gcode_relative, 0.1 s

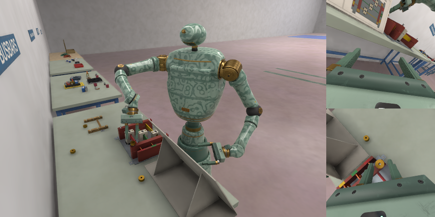R 580 -98 985, 46 30 -83, 55 -84 0, 40. L 327 206 825, 58 -81 -7, -76 -57 33, 110. Base. Camera 1147 492 1532, -75 -51 -43, -55 83 -2

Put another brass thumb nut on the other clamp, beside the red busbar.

T1 G91 G1 X-1.6 Y-21.4 Z0.9 A0.0 B0.0 C-2.4 S40.2
